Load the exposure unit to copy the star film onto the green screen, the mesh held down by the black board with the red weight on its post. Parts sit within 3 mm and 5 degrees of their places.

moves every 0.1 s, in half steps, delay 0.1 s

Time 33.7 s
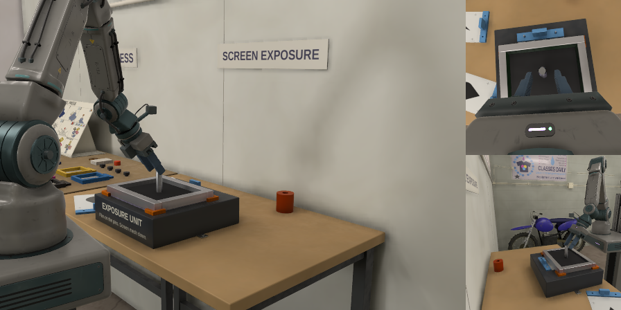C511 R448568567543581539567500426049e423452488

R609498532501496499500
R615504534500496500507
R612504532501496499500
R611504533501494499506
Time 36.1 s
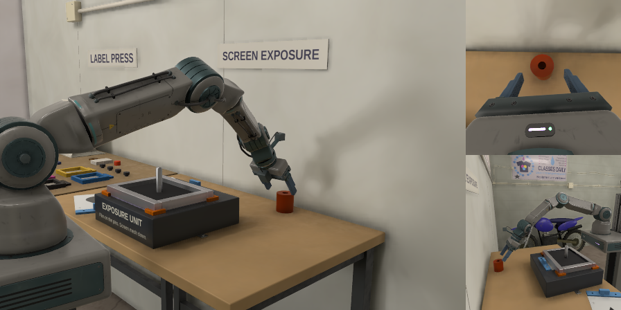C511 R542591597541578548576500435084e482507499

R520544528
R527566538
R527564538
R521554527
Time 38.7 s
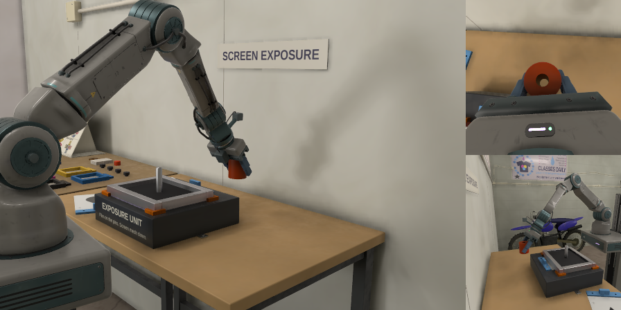C511 R507574592538578550580500439056e460477498

R398434461501496499500
R396436463500496500500
R396438463500496500500
R395442461500496500500
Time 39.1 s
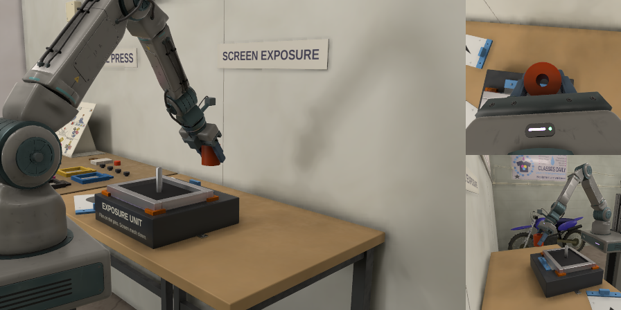C511 R486563585537578551581500442056e445462492

R391450460501496501500
R391462460500496500500
R398486461500496500500
R408510465501496499500
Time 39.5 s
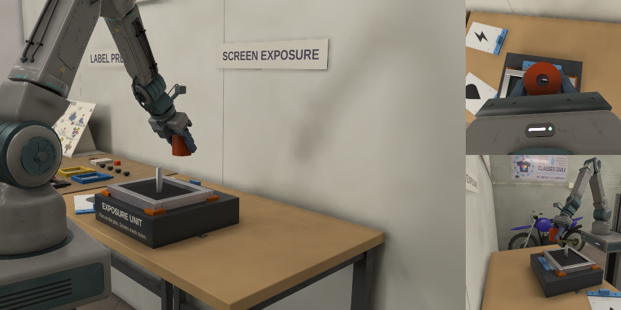C511 R465555578535578552583500444056e432452484

R429524472
R452522481500498500500
R476512487
hold
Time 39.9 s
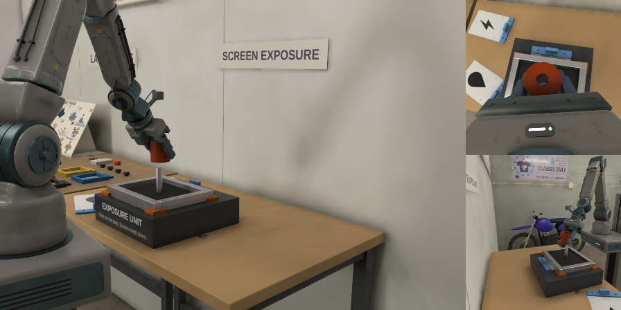C511 R452560573534578553584500446056e424450483

hold
hold
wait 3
R500494494
hold
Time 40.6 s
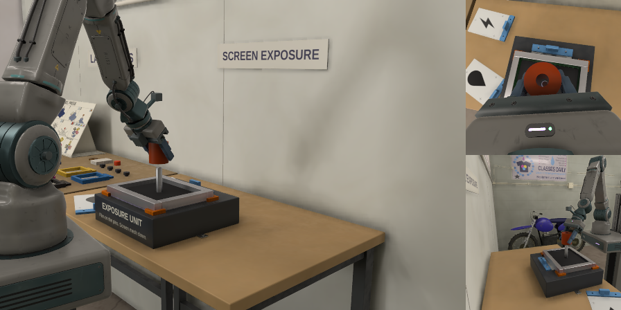C511 R452561573534578553584500446056e424450483

hold
hold
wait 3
R500502497
R499508499503498500500
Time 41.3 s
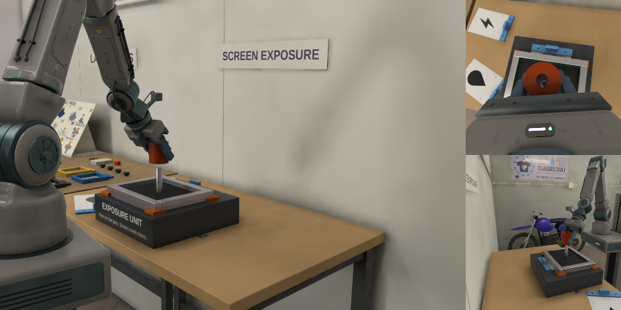C511 R452561573534578553584500446056e424450483

R499512499e499506513
R500510497501500499500e500506511
R499512496e504508513
R499518496e510512513
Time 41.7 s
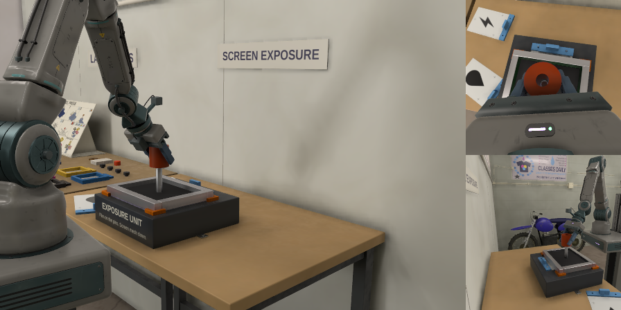C511 R452564573534577554584500446056e424451485

R499530496e520518520
R499542496e526522528
R497548497e529528534
R499548499e530530535
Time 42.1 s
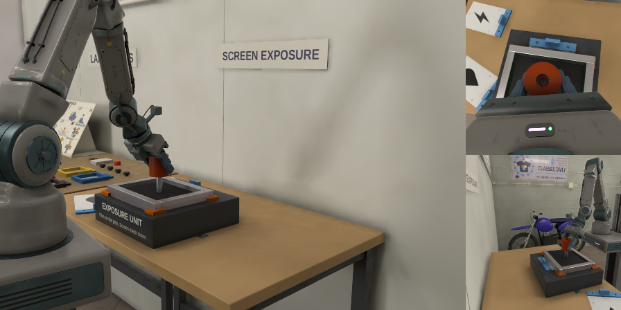C511 R452571573534577554584500446056e428454489

R500544497e529530531
R500536497e523526525
R499524496e513518515
R499512496e509510508
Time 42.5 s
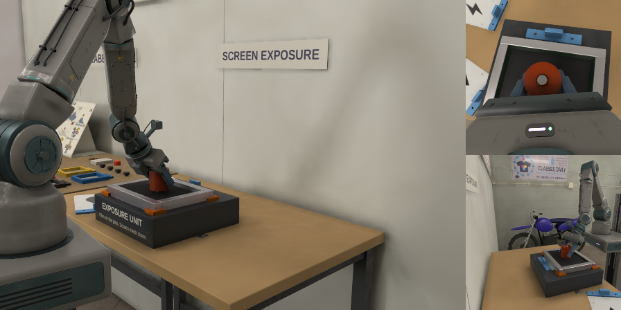C511 R452581573534577554584500446056e434460496

R499502496e504504501
hold
hold
hold
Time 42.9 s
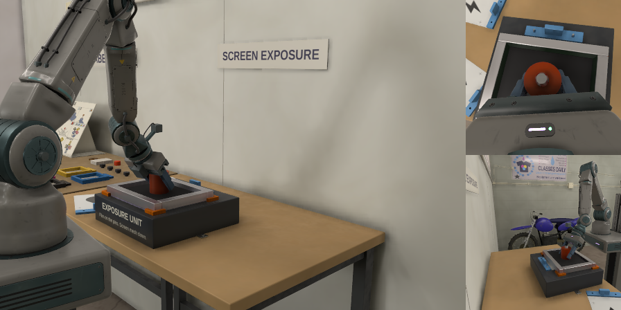C511 R452582573534577554584500446056e436461497

R500500500500500500522
hold
hold
hold
R497496497
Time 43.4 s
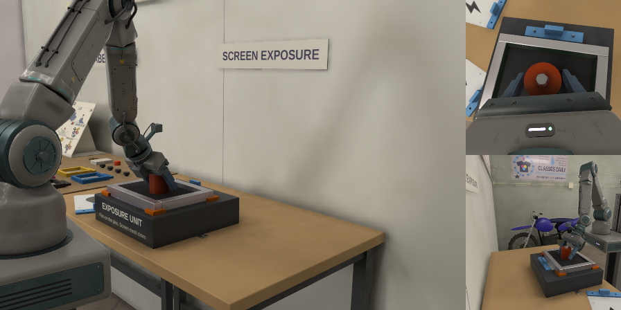C511 R452582573534577554584500446078e436461497

R494476492
R491450486
R487426479
R486414475
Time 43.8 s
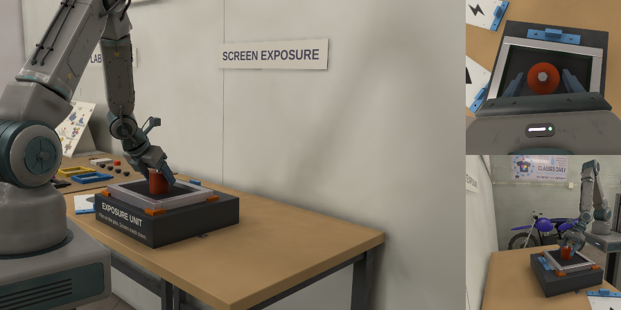C511 R451576571534577554584500446078e433458494

R486416475
R489424477
R491444483
R493460490
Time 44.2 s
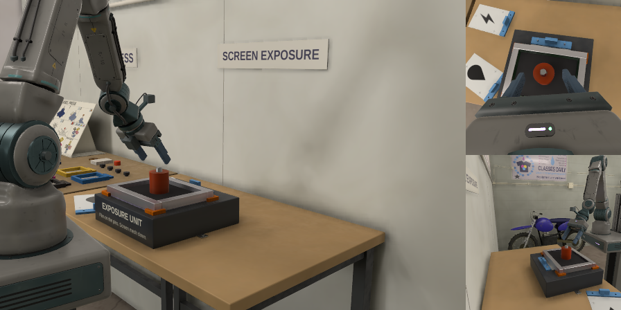C511 R448560566534577554584500446078e423448480

R496480496
hold
hold
hold
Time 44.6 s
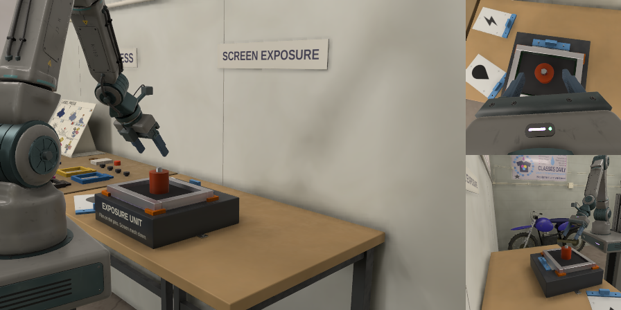C511 R447556565534577554584500446078e420446475

hold
hold
hold
hold
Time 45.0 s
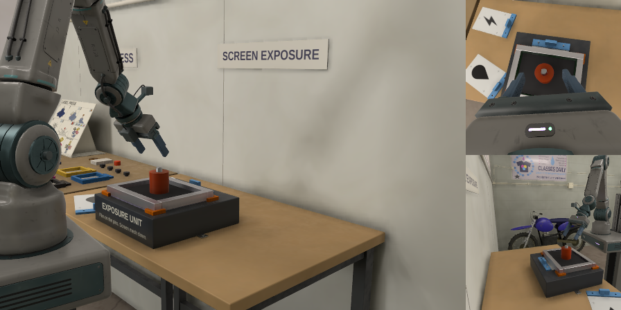C511 R447556566534577554584500446078e420446475

hold
hold
hold
hold
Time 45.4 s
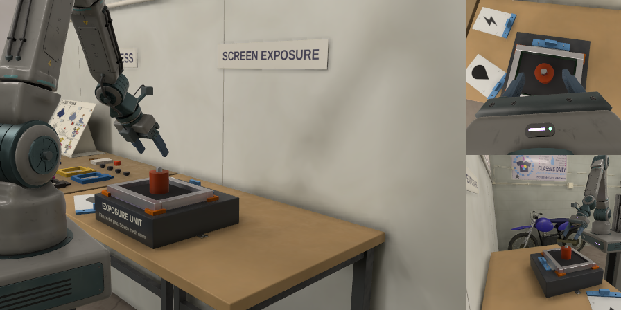C511 R447556566534577554584500446078e420446475

done
